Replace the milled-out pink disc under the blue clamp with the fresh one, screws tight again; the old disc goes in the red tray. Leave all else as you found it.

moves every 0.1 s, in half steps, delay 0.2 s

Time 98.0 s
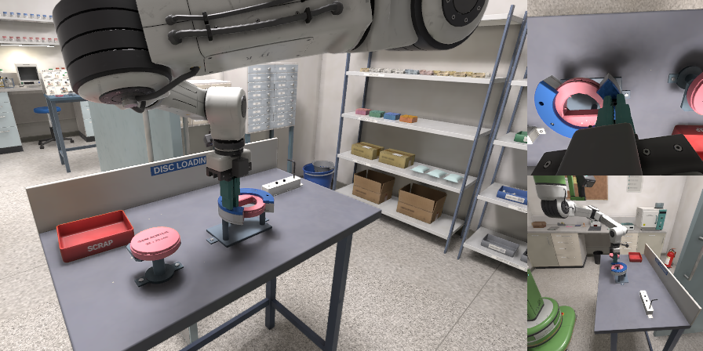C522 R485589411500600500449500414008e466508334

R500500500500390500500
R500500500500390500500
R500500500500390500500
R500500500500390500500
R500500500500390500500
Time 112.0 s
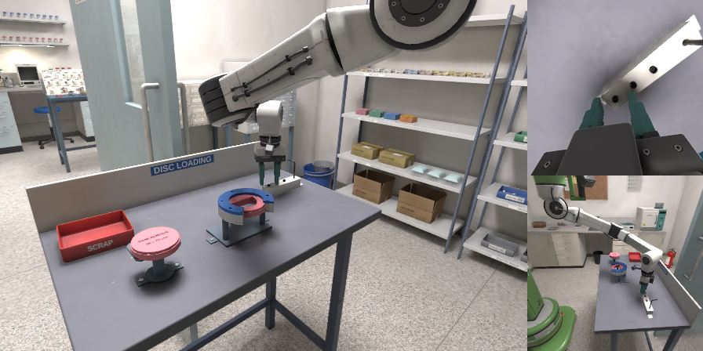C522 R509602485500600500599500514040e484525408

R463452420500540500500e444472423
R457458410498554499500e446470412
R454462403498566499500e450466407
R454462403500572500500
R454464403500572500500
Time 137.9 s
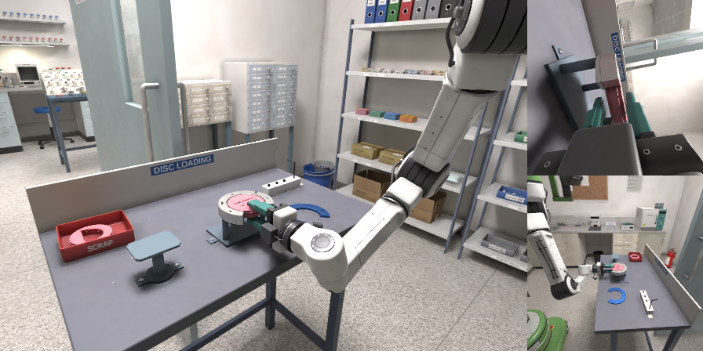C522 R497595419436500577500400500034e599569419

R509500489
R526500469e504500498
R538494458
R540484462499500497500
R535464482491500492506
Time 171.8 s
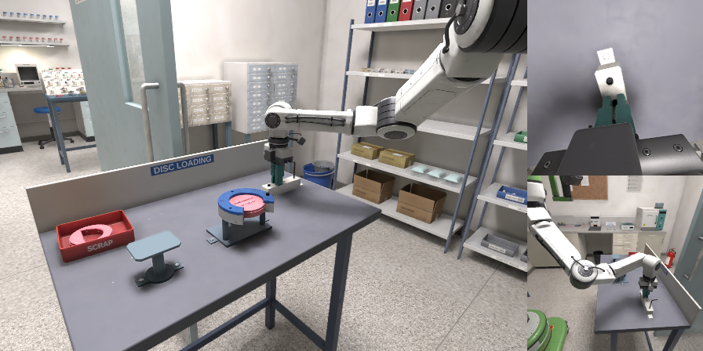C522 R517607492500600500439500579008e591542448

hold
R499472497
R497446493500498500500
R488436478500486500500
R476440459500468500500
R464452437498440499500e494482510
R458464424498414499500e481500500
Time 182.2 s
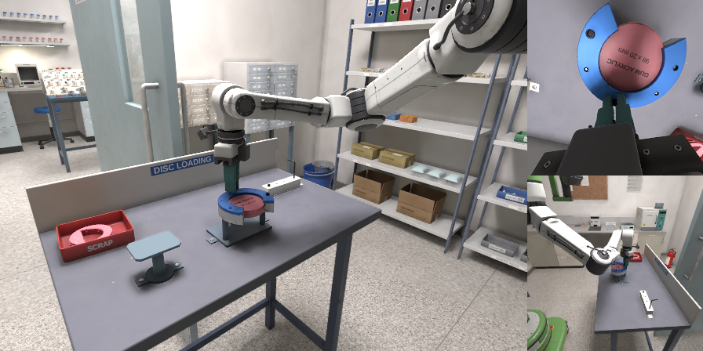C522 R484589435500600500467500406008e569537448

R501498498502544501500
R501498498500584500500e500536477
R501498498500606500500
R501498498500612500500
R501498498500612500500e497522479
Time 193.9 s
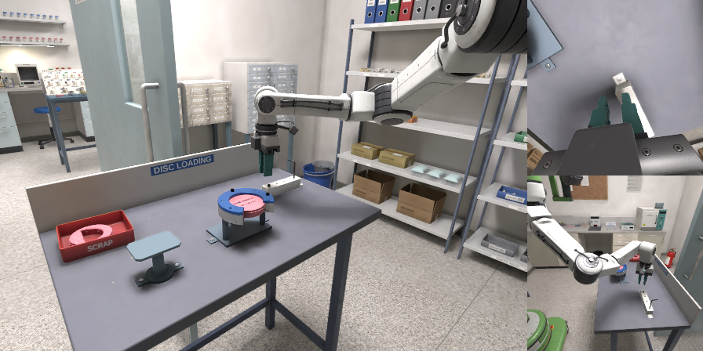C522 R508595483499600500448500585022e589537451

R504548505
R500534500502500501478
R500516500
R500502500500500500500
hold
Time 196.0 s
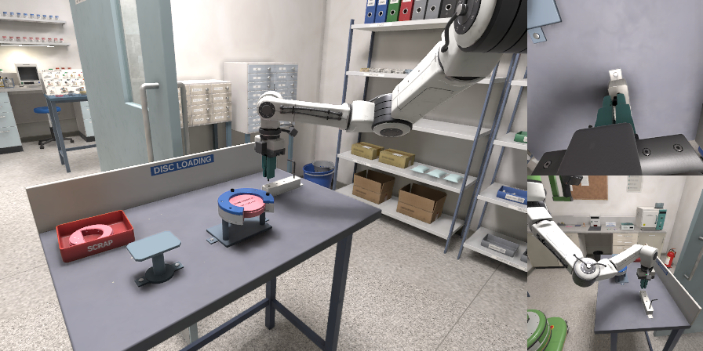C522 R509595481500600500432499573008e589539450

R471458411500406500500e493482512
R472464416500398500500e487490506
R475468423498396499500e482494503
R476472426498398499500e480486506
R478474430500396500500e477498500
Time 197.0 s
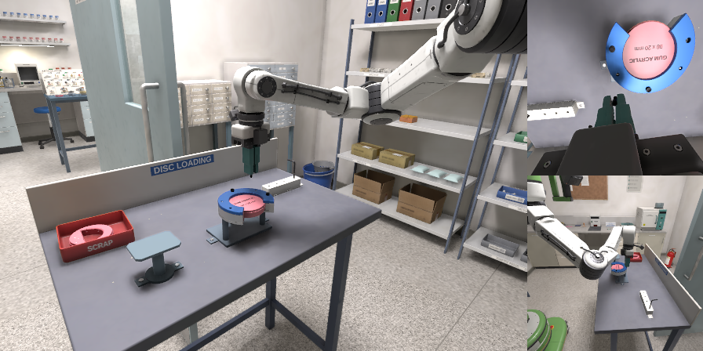C522 R496579443500600501436501423008e581533453

R471488411500398500500e449482499
R468490404500406500500e441504485
R471498411499424502500e444510479
R476508426499448502500e455506481
R486526454500472500500e475508484
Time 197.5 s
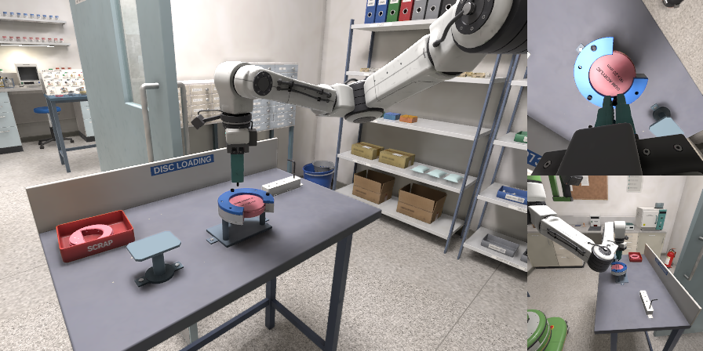C522 R487576417500600500526500404008e565533450

R493538477
R499528494
R500510500
hold
hold
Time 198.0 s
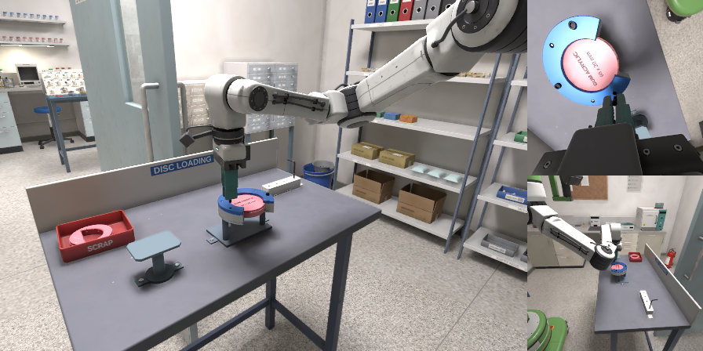C522 R485582411500600500538500408008e562535447

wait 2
R500512500
R498524499
R500530500498500499500
R500524500
R500514500
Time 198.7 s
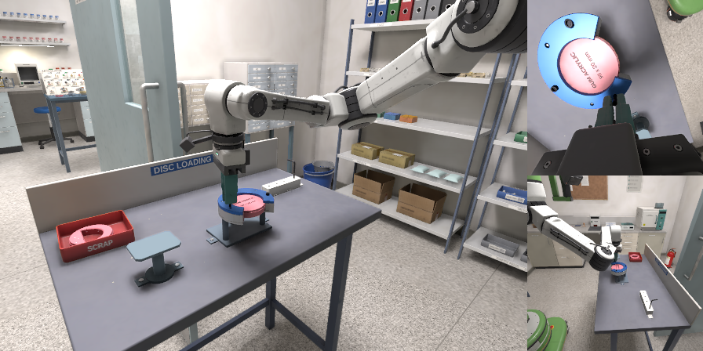C522 R485586411500600500538500407008e562536447

R500504500
hold
hold
R500500500500546500500
R500500500500590500500e507544474
R498500499500610500500
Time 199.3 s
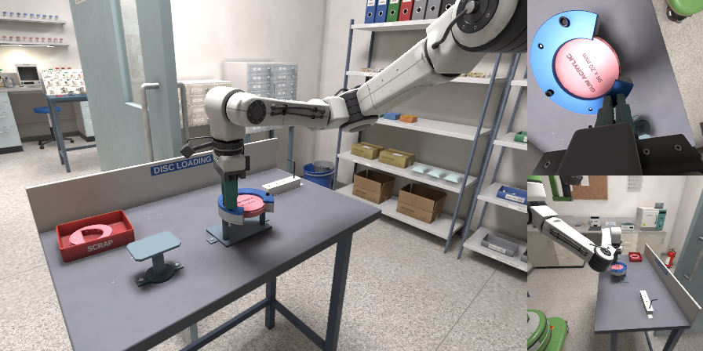C522 R485589411500600500535500406008e563538445

R499500497500612500500
R499500497500612500500e504526479
R499500497500612500500e501510491
R499500497500612500500e499504497
R499500497500612500500e498502499
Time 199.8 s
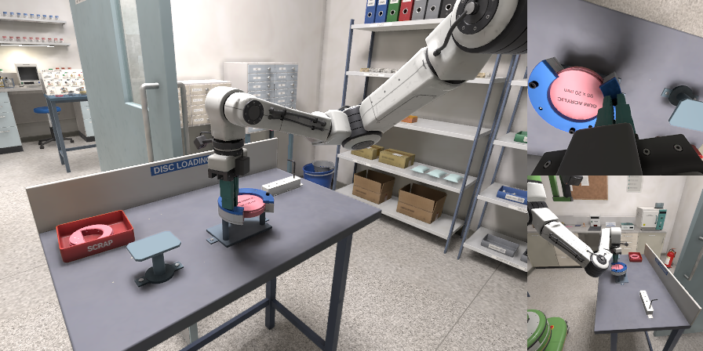C522 R485589411500600499440500420008e564547439

R499500497500612500500e498494503
R499500497500612500500e499500497
R498500496500612500500e499504494
R498500496500612500500e497500501
R498500496500610500500e497494505
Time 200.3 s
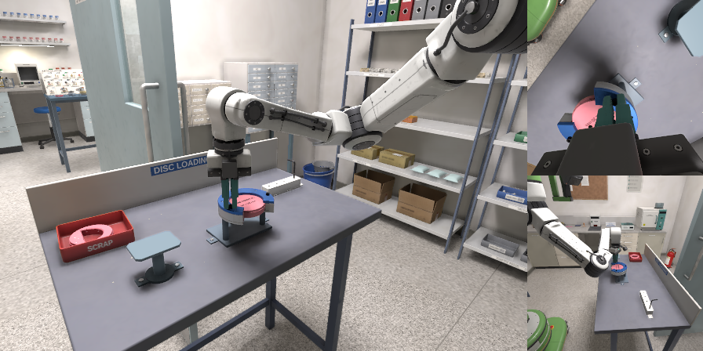C522 R485589412500600500400500510008e565547439

R498500496500610500500e498502496
R498500496500612500500e498504496
R495500497499612502500e499500502
R495500497499612502500e499498502
R495500497499612502500e500498500
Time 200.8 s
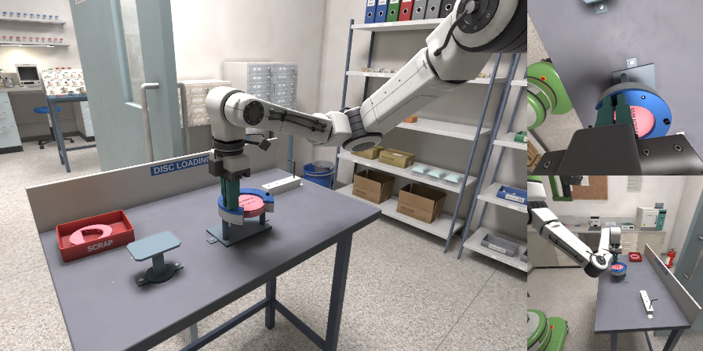C522 R485589411501600500456500590008e564547439

R497500498499612502500e501496503
R496500500501612503500e499504497
R496500500501612503500e500506496
R496500500501612503500e499498502
R496500500502612501500e499492506
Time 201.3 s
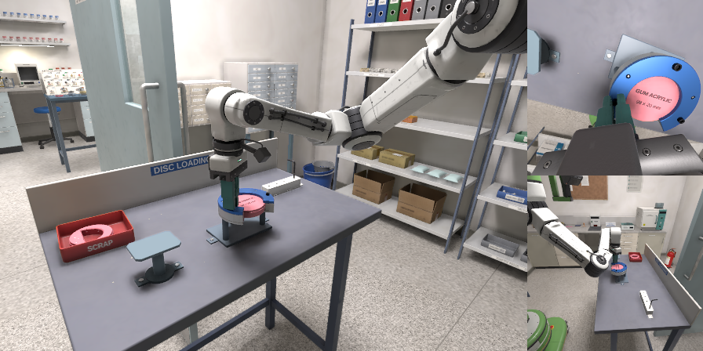C522 R485589411501600500553500584008e564548439

R496500500500612500500e499502497
R496500500500612500500e500504496
R497500501502612501500e500500500
R497500501502612501500e500504496
R497500501502604501510
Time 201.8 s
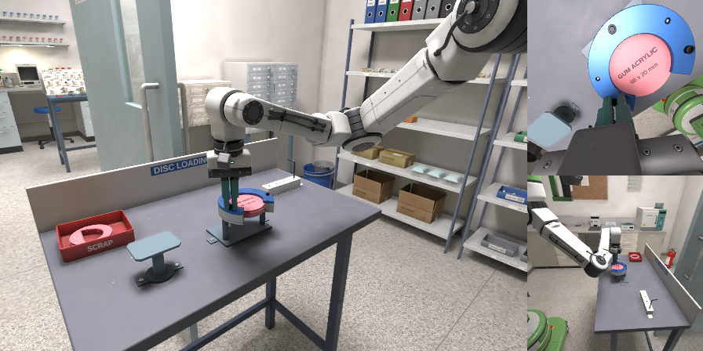C522 R485589411501600499600499499008e564547439

R497500501502568501507
hold
R500500500500504500500
R501498498500492500500
R500498500500454500500
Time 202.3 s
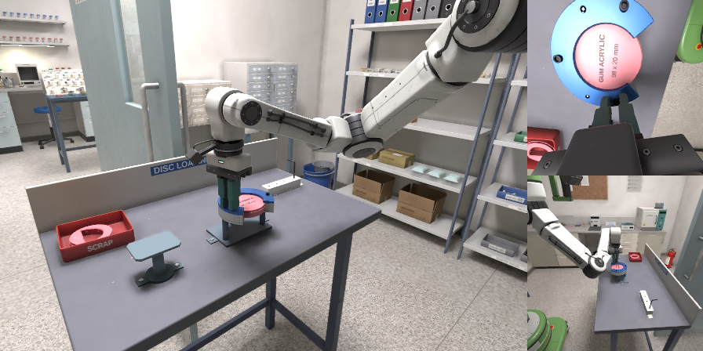C522 R485589411500600500581500442018e564551436

R502498501499414502500
R502498501499394502500
R502498501500392500500e495448542
R500498500500390500500
R500498500500390500500e498478515
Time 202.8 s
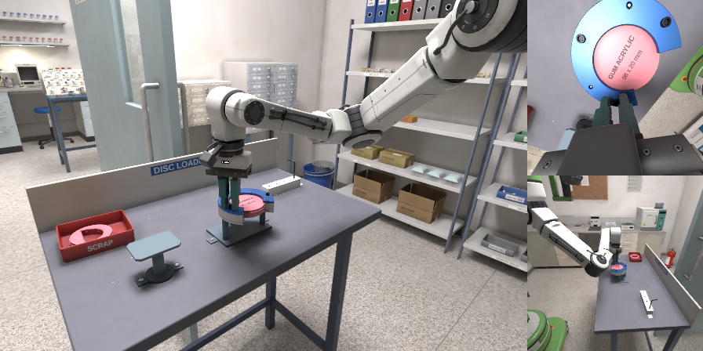C522 R485589411500600500600500500015e564542443

R501500498500390500500e501500498
R501500498500390500500e500500500
R500500500500390500500e500500500
R500500500500390500500e499496502
R500500500500390500500e500500500
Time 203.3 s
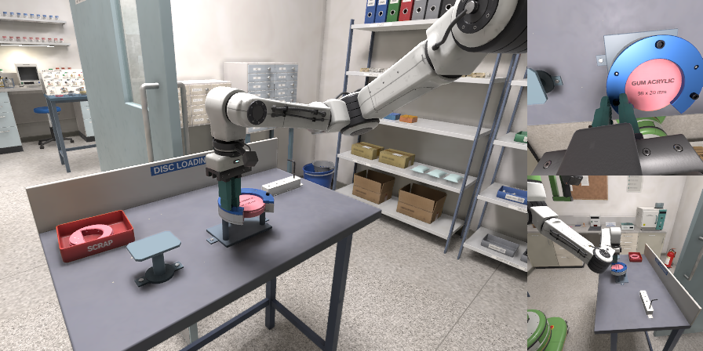C522 R485589411500600500554500584015e563539445

R500498500500390500500e502508497
R500498500500390500500e501504498
R500498500500390500500e499498502
R500500500500390500500e500498500
R500500500500390500500e501496503
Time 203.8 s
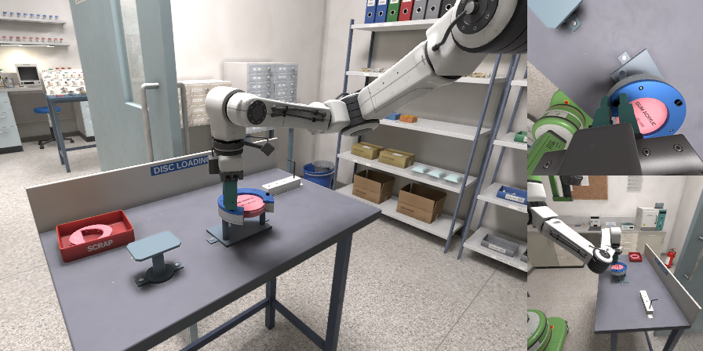C522 R485588411500600500458500591015e563539445

R500500500500390500500e500500500
R500500500500390500500e502508497
R501500498500390500500e500500500
R500498500500390500500e502500501
R500498500500390500500e501496503
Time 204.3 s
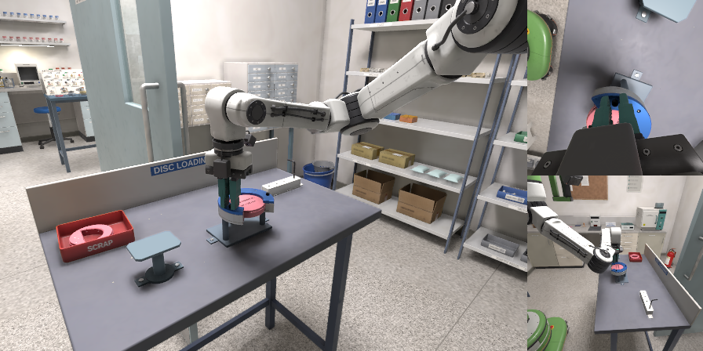C522 R485589411500600500401500513015e563539445

R500500500499390502500e502500501
R500500500499390502500e503502499
R501500498500390500500e501496503
R500498500500388500500e500498500
R500498500500396500500e500492504
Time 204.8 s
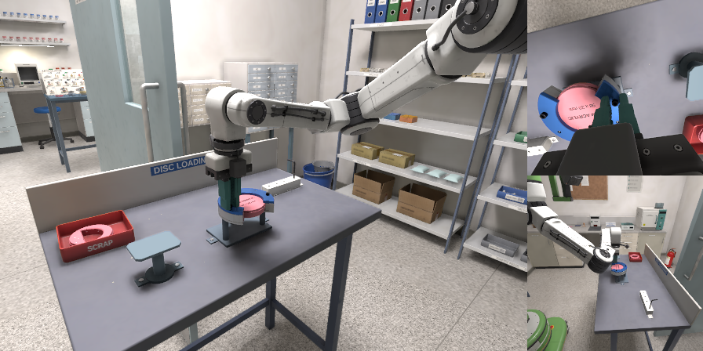C522 R485589411500600499436500423015e563538445

R500500500500434500500
hold
hold
hold
R500498500500500500485
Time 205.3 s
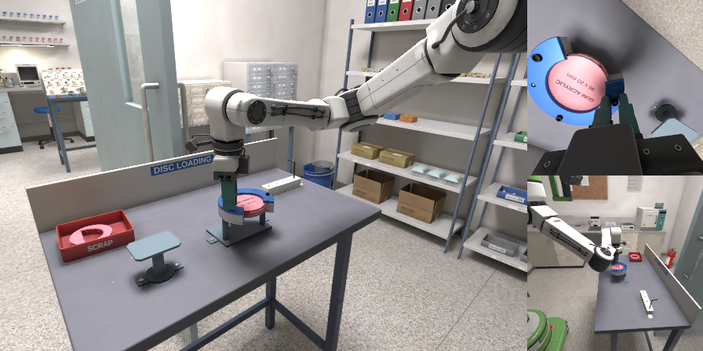C522 R485589411500600500490500400015e563537446

hold
hold
hold
hold
hold
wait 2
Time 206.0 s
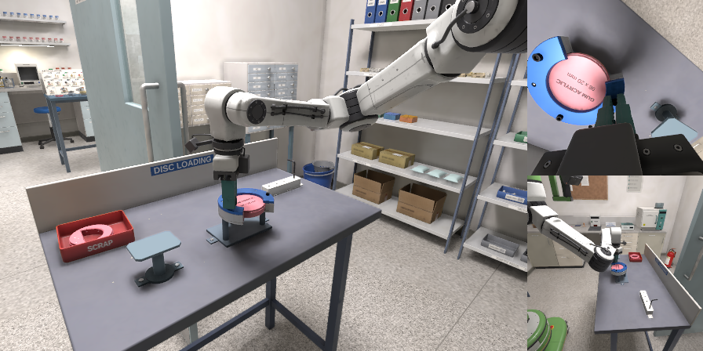C522 R485588411500600500490500400008e563537446

R501500498500524500500
R501500498500568500500
R501500498500598500500e509548470
R501500498500608500500
R501500498500610500500e505532477
R501500498500612500500e502520485
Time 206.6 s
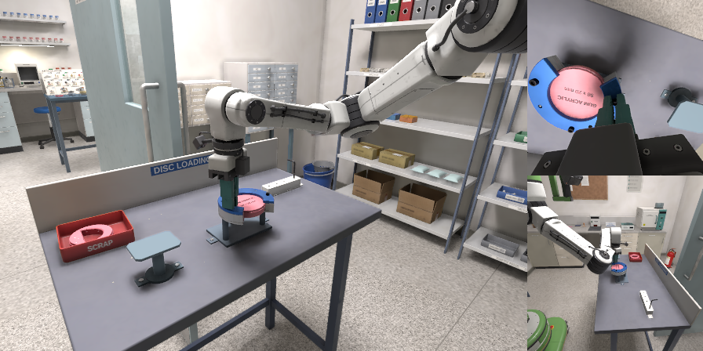C522 R485588411500600500443500418008e564544441

R501500498500612500500e501508494
R499500497500610500500e501498503
R499500497500610500500e499502497
R499500497500610500500e500504496
R499500497500610500500e499498502
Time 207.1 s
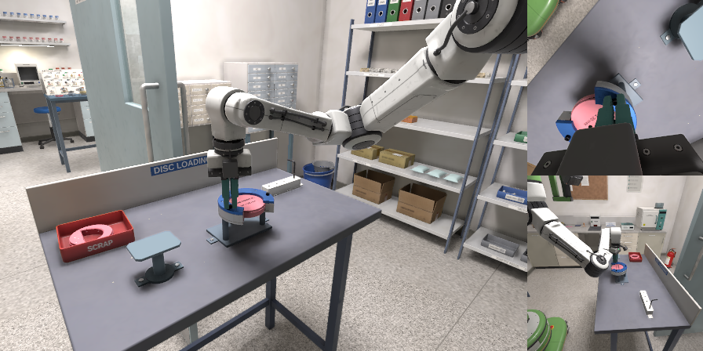C522 R485589411500600500400500505008e564547440

R499500497500610500500e500496504
R499500497500610500500e500502500
R498500499500610500500e501502498
R498500499500610500500e500500500
R498500499500610500500e500500500
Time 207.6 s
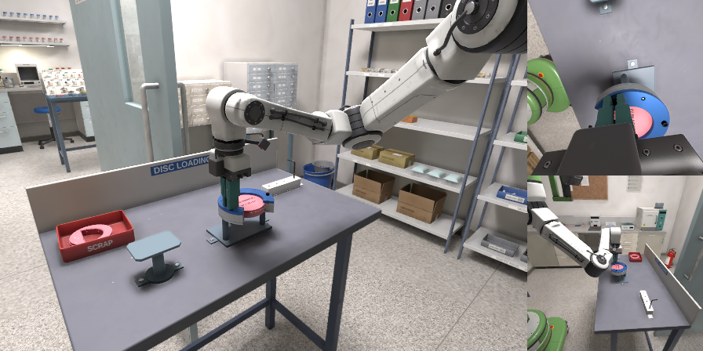C522 R485589411500600500451500587008e564547440

R498500499500610500500e499496502
R498500499500610500500e500500500
R498500499500610500500e499504497
R498500499500610500500e500500500
R497500501500612500500e500500500
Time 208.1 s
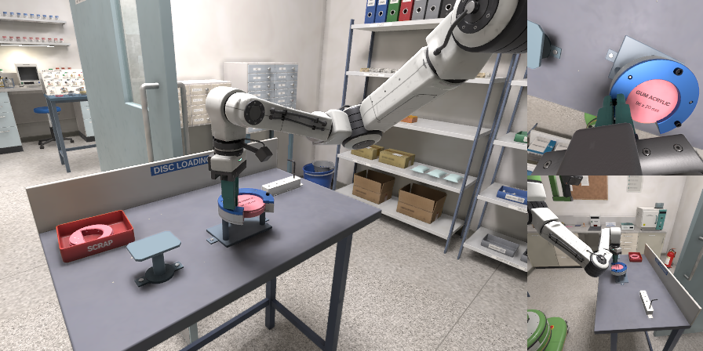C522 R485589411500600500538500593008e564546440

R497500501500612500500e499504497
R497500501500610500500e500500500
R499500502502610501500e500492504
R499500502502610501500e500504496
R499500502500610500500
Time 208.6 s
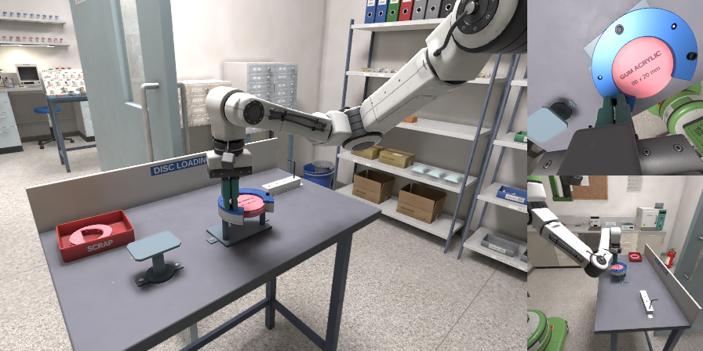C522 R485589411500600499600500507008e564546440

R500500500500586500510
R500500500500544500508
hold
hold
hold
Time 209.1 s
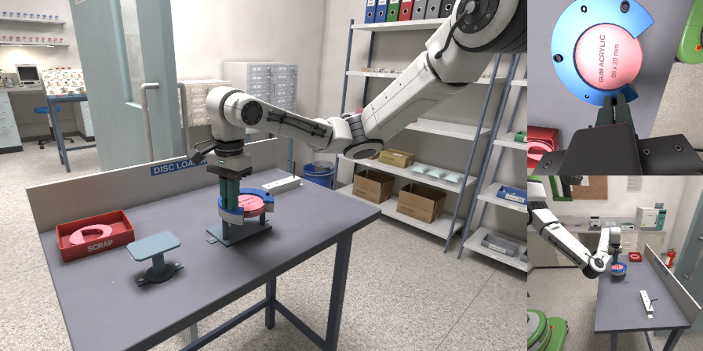C522 R485589411500600500581500441008e565552435

hold
R500500500500478500500
R500500500500438500500
R500498500500408500500
R500498500500396500500
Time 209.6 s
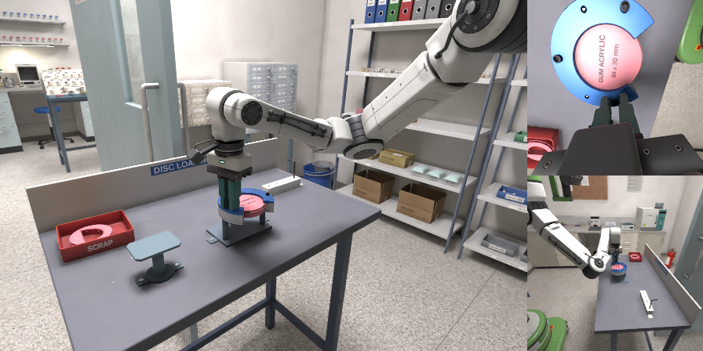C522 R485589411500600499584500446016e565551436

R500500500500396500500e496450540
R502500501500396500500
R502498501500396500500e500480514
R501498498499396502500e502498501
R499500497499396502500e503500499
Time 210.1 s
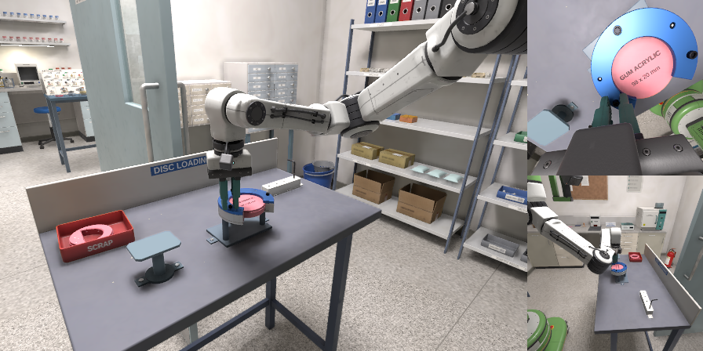C522 R485589411500600500591500542016e563539445

R500500500500396500500e499502497
R500498500500396500500e497498501
R500498500500396500500e498502499
R500498500500396500500e500502500
R501500498500396500500e500500500
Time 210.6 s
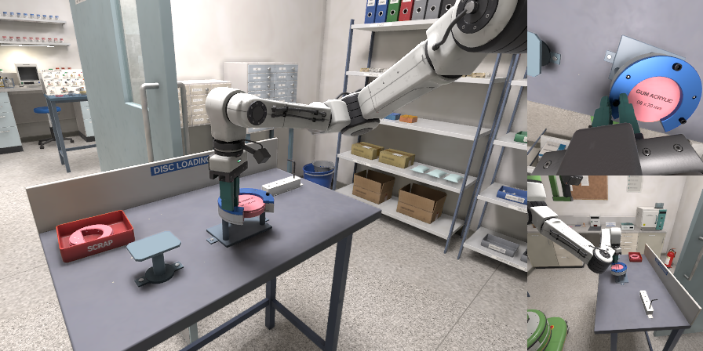C522 R485589411500600500519500598016e564539445

R500500500500396500500e501502498
R500500500500396500500e500498500
R500500500502396501500e500502500
R500500500502396501500e500502500
R500498500500396500500e500498500
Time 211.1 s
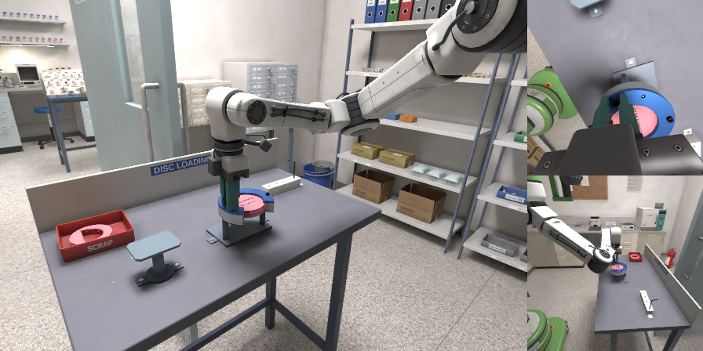C522 R485589411500600499438501578016e564539445

R500498500500396500500e501502498
R500500500500396500500e501498503
R501500498500396500500e500502500
R500498500500418500500
R501500498500458500500e502498501
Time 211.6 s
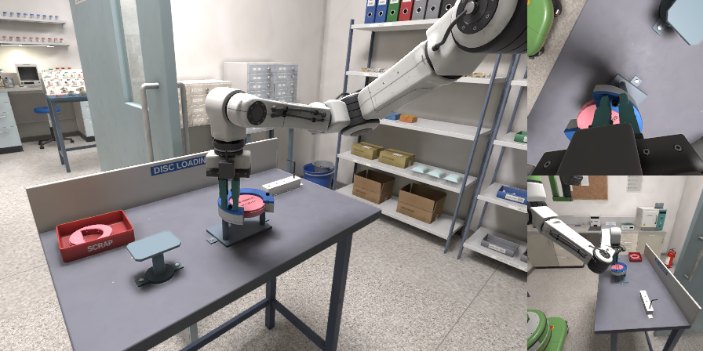C522 R485589411500600500401500486016e563539445

hold
hold
hold
R500498500500500500484
hold
hold
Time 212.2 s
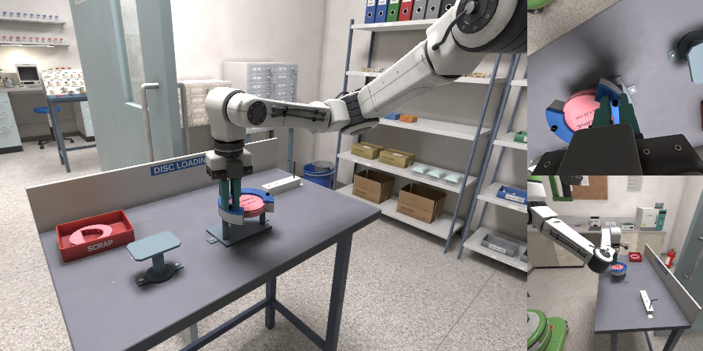C522 R485589411500600500409500459016e563539445

R500500500
hold
hold
R500500500500524500500
R500500500500564500500
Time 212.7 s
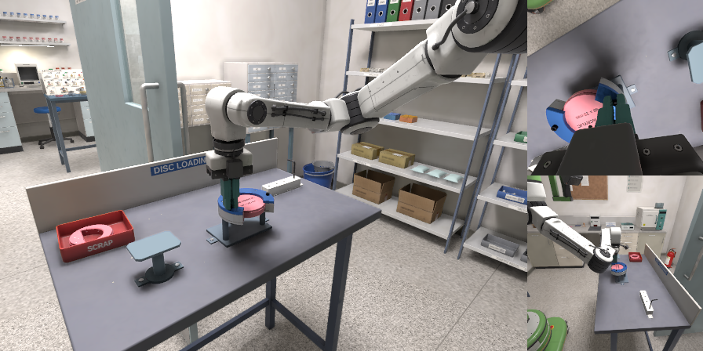C522 R485589411500600500409500459008e563538445

R500500500500594500500
R500500500500604500500
R500500500500604500500e503526480
R500500500500604500500e501512491
R500500500500604500500e501504498
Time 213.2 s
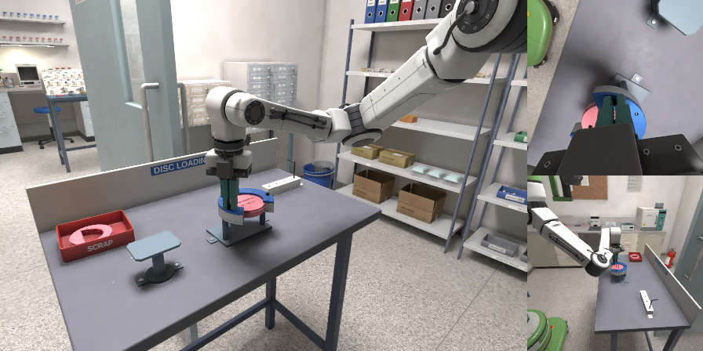C522 R485589411500600500406500535008e564546440

R500500500500604500500e501496503
R500500500500604500500e499498502
R500500500500604500500e500504496
R500500500500604500500e499502497
R500500500500604500500e499496502
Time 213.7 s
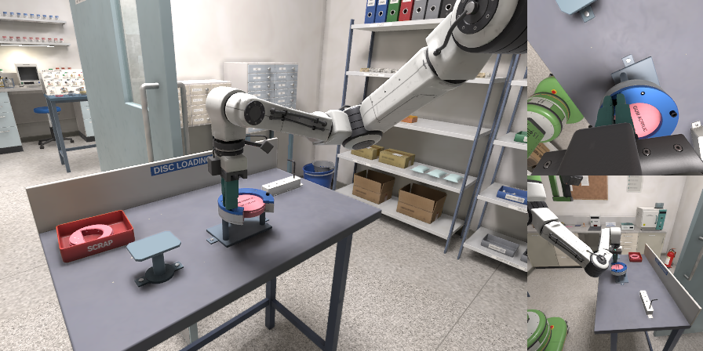C522 R485589411500600500465500594008e564546440

R500500500500604500500e500500500
R500500500500604500500e500500500
R501500498500606500500e500506496
R501500498500606500500e499502497
R501500498500604500500e500496504
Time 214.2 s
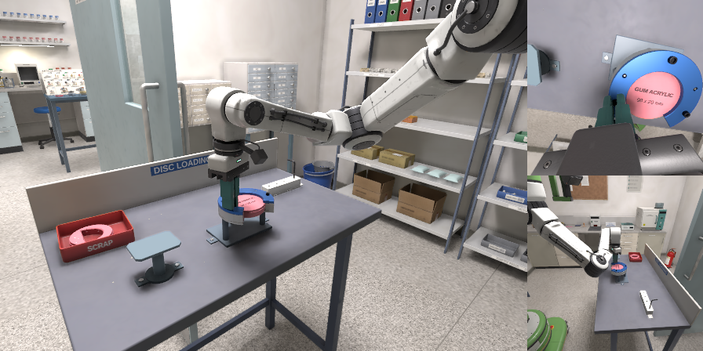C522 R485589411500600500564500577008e565547439

R501500498498604499500e500500500
R501500498498604499500e501502498
R501500498500604500500e500496504
R500500500500604500500e499504497
R498500499500604500500
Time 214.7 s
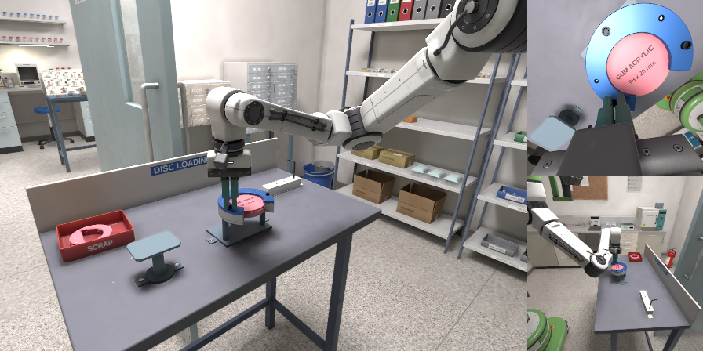C522 R485589411500600500600500493008e564547440

R498500499500582500515
R498500499500542500500
hold
hold
hold
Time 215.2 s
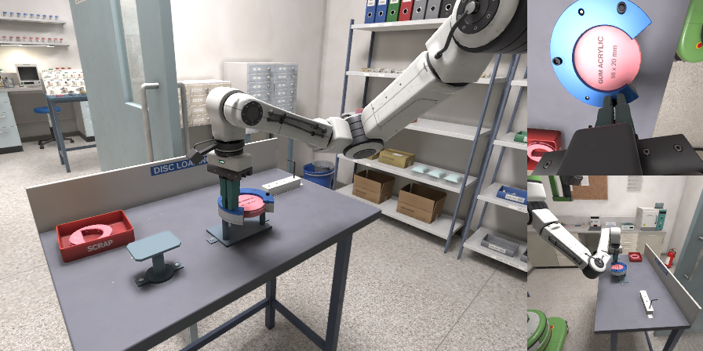C522 R485589411500600500580500440008e565551435

R500500500
hold
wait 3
R502474504500500500510
R507452511500498500500
R518454535499492502500
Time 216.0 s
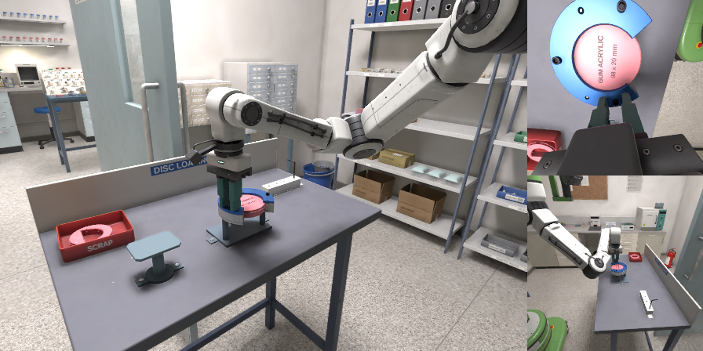C522 R485589411500600500580500440023e564551436

R531472560500486500500
R542488580500476500500
R545500590500468500500
R548506596500462500500
R548508596500456500500
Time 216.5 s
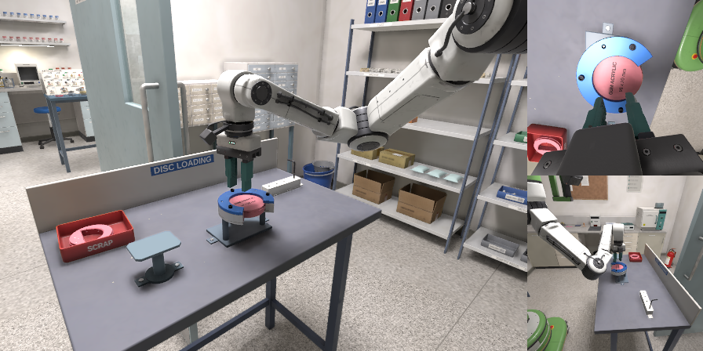C522 R492581425500600500588500452033e575546443

R548506596500450500500
R549506595500448500500
R549506595500446500500
R548506593500444500500e550472517
R548506596501442498500e541482509
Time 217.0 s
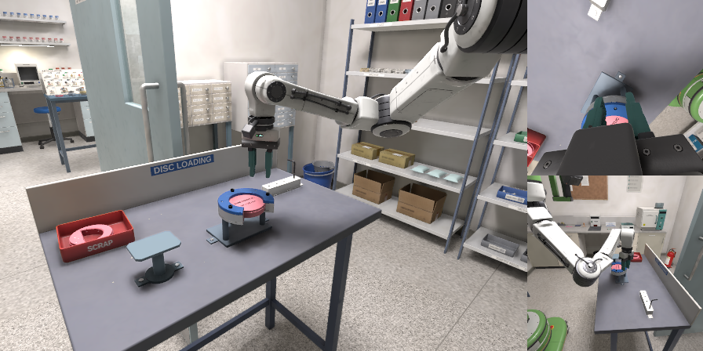C522 R505583451499600500600501493033e592538451

R548506596501442498500e535494501
R549504595502446501500e531496500
R548504593502448501500e524498499
R548506593500452500500e516496501
R547506595500456500500e509496501
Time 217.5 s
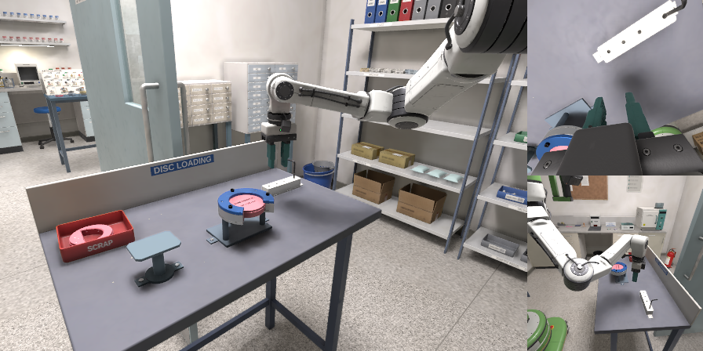C522 R517584473500600500592500538033e600535452

R548506593500462500500e505494503
R545504590502470501500e499496502
R537504573503480499500e493500500
R528504550503488499500e493498503
R513502525500494500500e496498502
